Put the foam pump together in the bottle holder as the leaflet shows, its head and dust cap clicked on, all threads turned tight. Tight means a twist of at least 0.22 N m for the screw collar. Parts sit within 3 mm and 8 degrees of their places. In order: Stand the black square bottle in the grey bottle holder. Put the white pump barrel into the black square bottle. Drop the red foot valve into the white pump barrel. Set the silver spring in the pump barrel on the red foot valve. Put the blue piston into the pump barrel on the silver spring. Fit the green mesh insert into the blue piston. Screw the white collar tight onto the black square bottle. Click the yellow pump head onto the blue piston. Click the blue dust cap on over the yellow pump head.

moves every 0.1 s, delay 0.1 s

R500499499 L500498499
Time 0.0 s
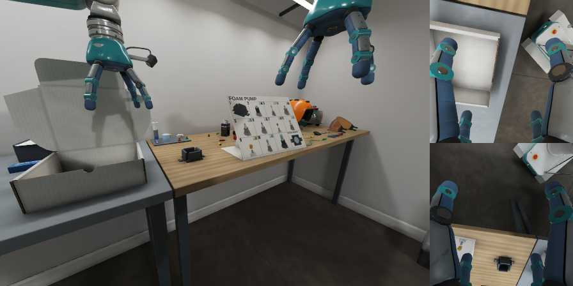C515 R547492319501600500400501507126t500427623i572500623m500572623r428500623e599430271 L442502338500600500600500494126t500573623i573500623m500427623r427500623e389460290 E504515

L498496495
L494493489
L489489481
L486486474
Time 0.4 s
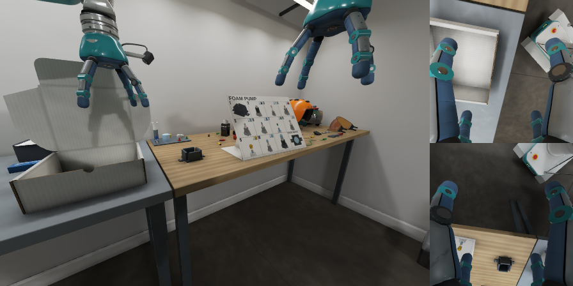C515 R547492319501600500400501507126t500427623i572500623m500572623r428500623e599430271 L440500335500600500600500494126t500573623i573500623m500427623r427500623e387459289 E504515

L482482468
R500498499 L479479463
L478479461
L479479462
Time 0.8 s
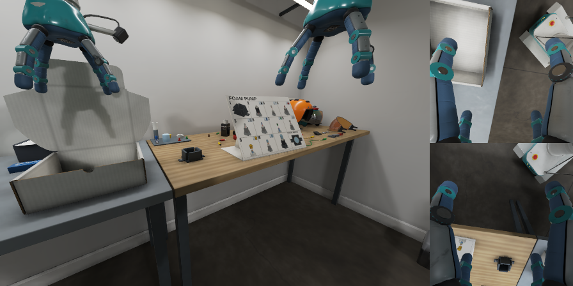C515 R547492319501600500400501507126t500427623i572500623m500572623r428500623e599430271 L432493321500600501600500494126t500573623i573500623m500427623r427500623e377456280 E504515

L481481466
L484484471
L487487477
L490489482
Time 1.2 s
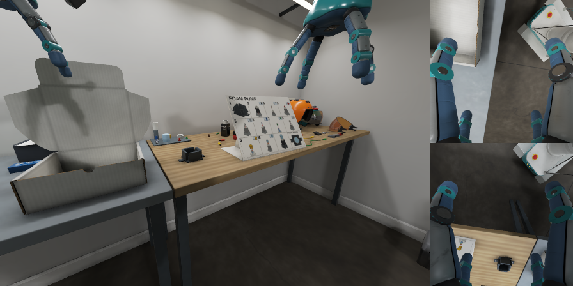C515 R547492319501600500400501507126t500427623i572500623m500572623r428500623e599430271 L424485306500600501600500494126t500573623i573500623m500427623r427500623e367452266 E504515

L494493489
hold
hold
hold
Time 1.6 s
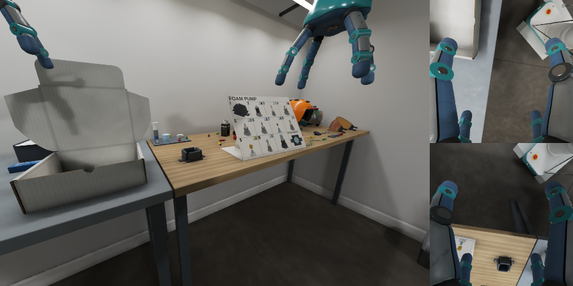C515 R547492319501600500400501507126t500427623i572500623m500572623r428500623e599430271 L422484304500600500600500494126t500573623i573500623m500427623r427500623e366452264 E504515

hold
L500498499
L500497498
hold
hold
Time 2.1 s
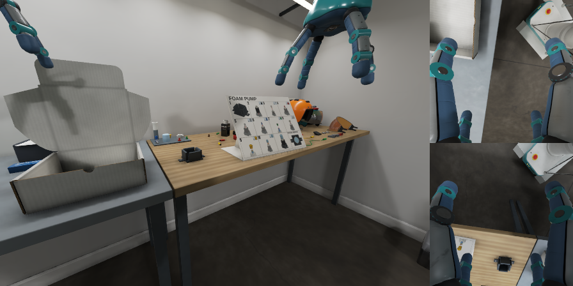C515 R547492319501600500400501507126t500427623i572500623m500572623r428500623e599430271 L422483304500600500600500494126t500573623i573500623m500427623r427500623e366451264 E504515

hold
R500496499 L500496499
R500489499e503497502 L500489499e500498504
R500480499e505492503 L500481499e500496507
R500474499e505488503 L500476499e501493509
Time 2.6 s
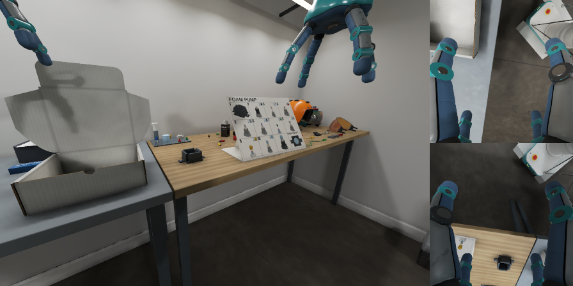C515 R547491319501600500400501507126t500427623i572500623m500572623r428500623e600432271 L422483303500600500600500494126t500573623i573500623m500427623r427500623e366454264 E504515

R500472499e504487502 L500472499e502491509
R500475499e503486502 L500475499e502489507
R500477499e502486502 L500477499e502488506
R500479499e502487503 L500479499e502489505
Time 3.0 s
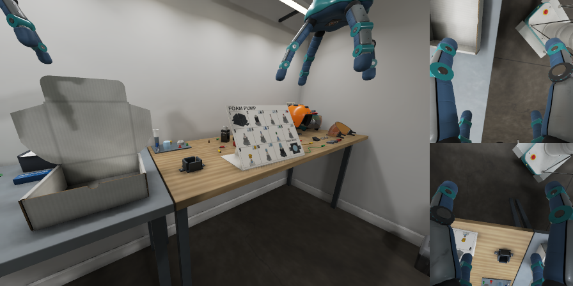C515 R547490319501600500400501507126t500427623i572500623m500572623r428500623e602435272 L422482304500600500600500494126t500573623i573500623m500427623r427500623e367459268 E504515

R500483500e503489504 L500483500e501491505
R500491500e504495504 L500490500e500495504
Re503501503 Le501500502
hold
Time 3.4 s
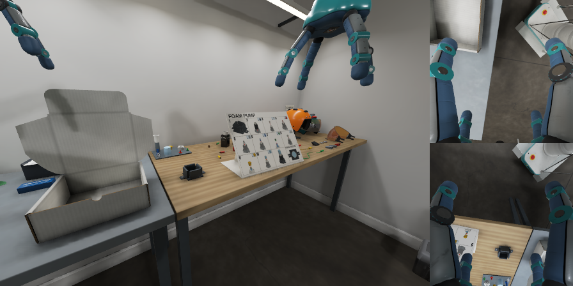C515 R547493320501600500400501507126t500427623i572500623m500572623r428500623e603440274 L422484304500600500600500494126t500573623i573500623m500427623r427500623e367464270 E504515

R500498499
hold
hold
B501500498
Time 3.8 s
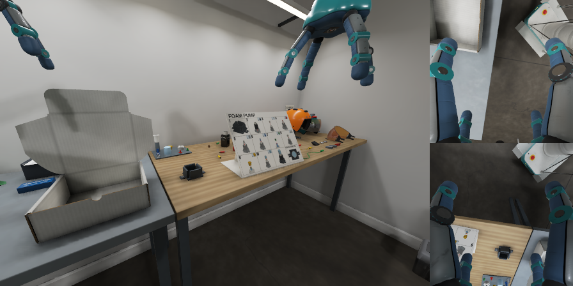C515 R547492320501600500400501507126t500427623i572500623m500572623r428500623e603440274 L422484304500600500600500494126t500573623i573500623m500427623r427500623e367463270 E504515

B504500493
B508500484
B513499474
R501499499 B517499467
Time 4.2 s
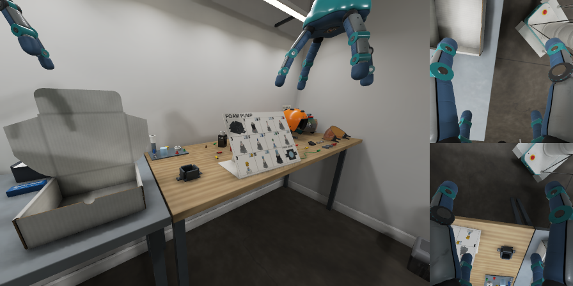C515 R547492320501600500400501507126t500427623i572500623m500572623r428500623e602440275 L422484304500600500600500494126t500573623i573500623m500427623r427500623e367463268 E504515

L501499501 B521497463
R501499501 B524496458
L501499501 B528495455
R501499500 B531493455
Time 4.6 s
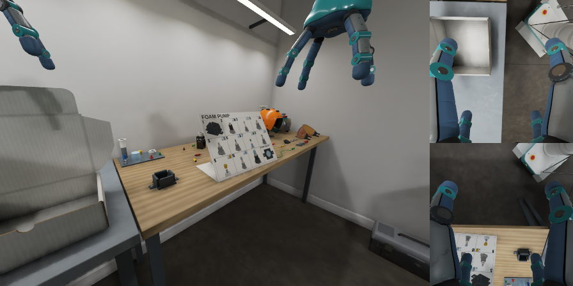C515 R547492320501600500400501507126t500427623i572500623m500572623r428500623e602440275 L423484304500600500600500494126t500573623i573500623m500427623r427500623e366464266 E504515

B535492453
B537490452
B539489448
B542487446
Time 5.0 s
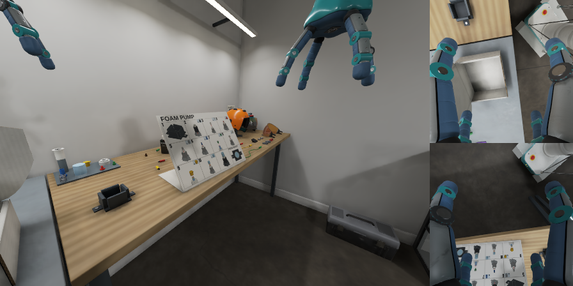C515 R547492320501600500400501507126t500427623i572500623m500572623r428500623e601440275 L423484304500600500600500494126t500573623i573500623m500427623r427500623e366463265 E504515

R501499500 L501499500 B543485443
B544483440
B545481438
B545479439
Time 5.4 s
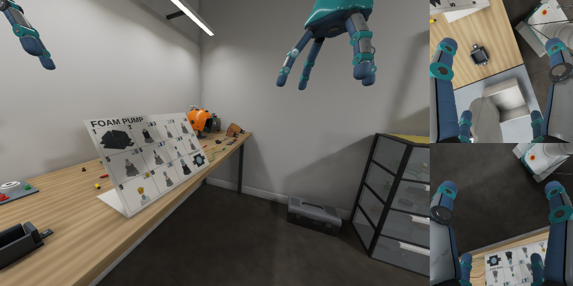C515 R548492319501600500400501507126t500427623i572500623m500572623r428500623e603440274 L423484304500600500600500494126t500573623i573500623m500427623r427500623e368464271 E504515

B545477438
L501499501 B544475439
B543473441
B541471444
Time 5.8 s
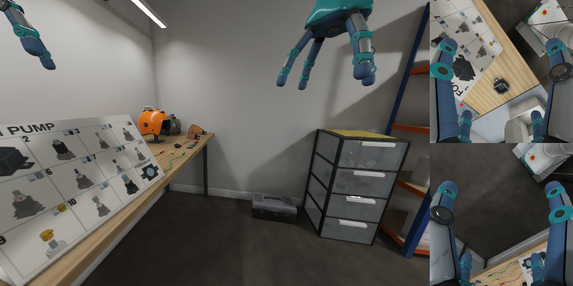C515 R547492319501600500400501507126t500427623i572500623m500572623r428500623e603440274 L423484304500600500600500494126t500573623i573500623m500427623r427500623e368464271 E504515

B540468447
B538466452
B535464455
B532462460
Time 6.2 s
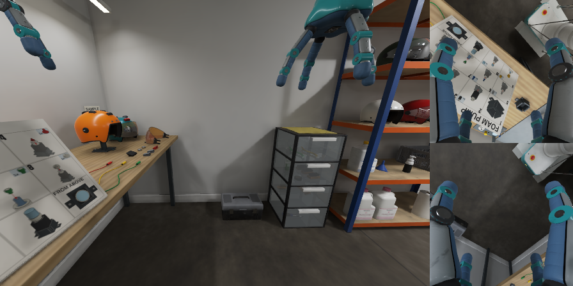C515 R547492319501600500400501507126t500427623i572500623m500572623r428500623e602440274 L423484304500600500600500494126t500573623i573500623m500427623r427500623e366464265 E504515

L501498498 B530460467
L500498498 B529459472
B527457478
B524456485
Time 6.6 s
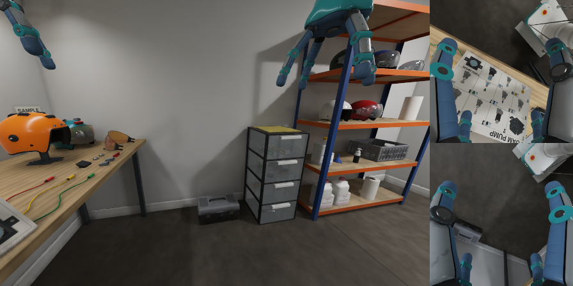C515 R547492319501600500400501507126t500427623i572500623m500572623r428500623e603440274 L423484304500600500600500494126t500573623i573500623m500427623r427500623e368463271 E504515

B521455492
L499498497 B518454499
B514453507
R499498498 B510452515
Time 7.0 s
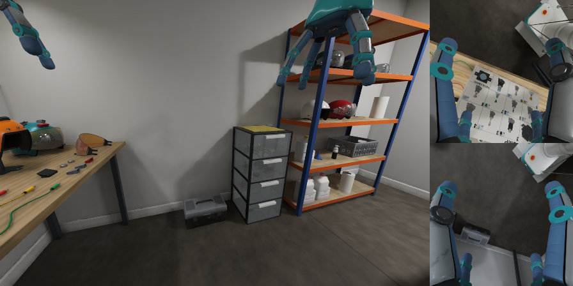C515 R547492319501600499400501507126t500427623i572500623m500572623r428500623e603440273 L423484304500600500600500494126t500573623i573500623m500427623r427500623e367463269 E504515

R499498498 B506452522
B505452523
B504454509
B505455506
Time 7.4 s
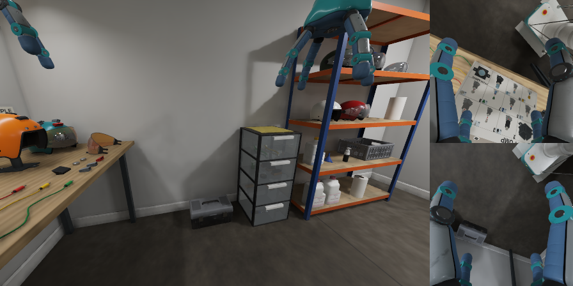C515 R547492320501600500400501507126t500427623i572500623m500572623r428500623e603440274 L423484304500600500600500494126t500573623i573500623m500427623r427500623e368463271 E504515

L502499500 B506455516
B507455527
B508455537
R499498498 B509456542
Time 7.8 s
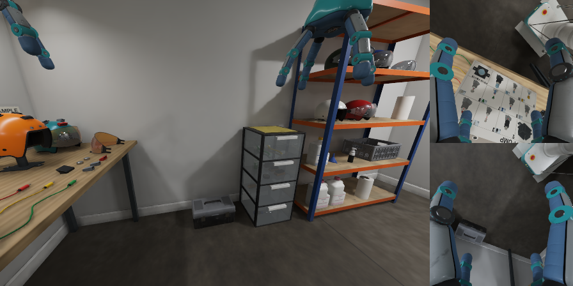C515 R547492320501600500400501507126t500427623i572500623m500572623r428500623e604440273 L423484304500600500600500494126t500573623i573500623m500427623r427500623e368463271 E504515

B509457548
L500499499 B510458558
B510460558
B511461559
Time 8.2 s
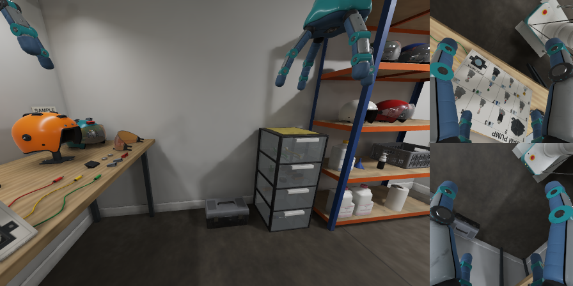C515 R547492320501600500400501507126t500427623i572500623m500572623r428500623e603440274 L423484304500600500600500494126t500573623i573500623m500427623r427500623e368463271 E504515

L500498500 B512463567
R499499501 L499499500 B512464573
B513466578
L499499499 B514468578
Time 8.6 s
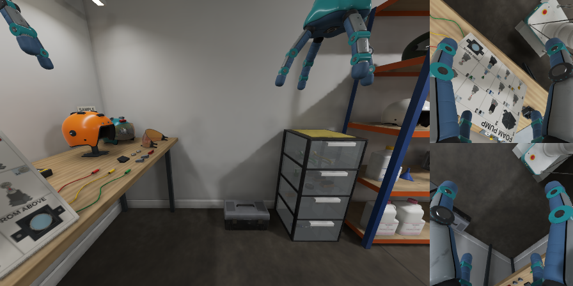C515 R547492320501600500400501507126t500427623i572500623m500572623r428500623e604440271 L422484303500600500600500494126t500573623i573500623m500427623r427500623e369463273 E504515

B515470583
R500500501 B515471594
B514474599
B513476600
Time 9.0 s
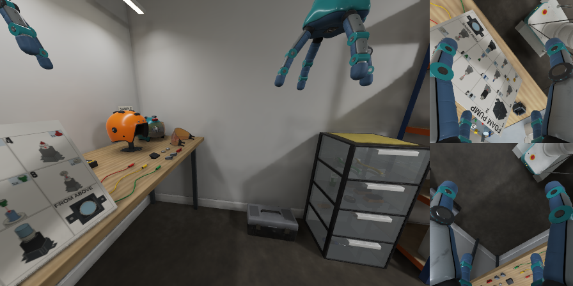C515 R547492320501600500400501507126t500427623i572500623m500572623r428500623e602440274 L422484303500600500600500494126t500573623i573500623m500427623r427500623e367463270 E504515

R500498499 L500499499 B513479599
R500499500 L500499500 B513482601
B512485605
B512488606
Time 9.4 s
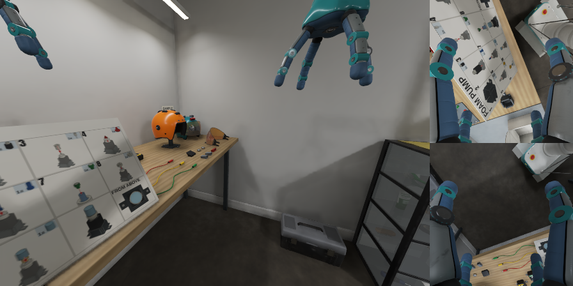C515 R547492320501600500400501507126t500427623i572500623m500572623r428500623e602440274 L422484303500600500600500494126t500573623i573500623m500427623r427500623e367463270 E504515

B512491602
B512495599
B512498600
B513501597
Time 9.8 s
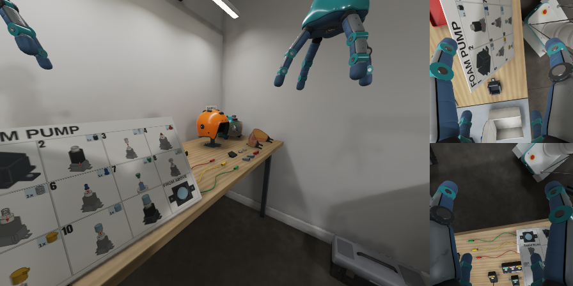C515 R547492320501600500400501507126t500427623i572500623m500572623r428500623e604440270 L422484303500600500600500494126t500573623i573500623m500427623r427500623e369463274 E504515

L499499500 B514505593
R500499500 B515508590
B516511586
B516514577
